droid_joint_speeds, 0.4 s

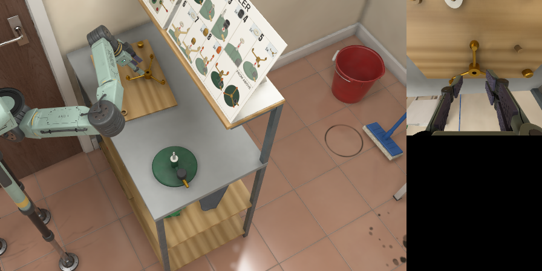R joints 52 107 -83 120 -102 84 -94, 745 40 90, 48 -13 -87, 27 96 0, 48. Torso joints 584. Base. Camera 175 -1109 1601, 33 41 -85, 80 -60 2

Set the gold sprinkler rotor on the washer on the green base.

[-0.02, 0.00, -0.02, -0.01, 0.00, 0.00, -0.01, 0.60, 0.000, 0.000, 0.000, 0.000]
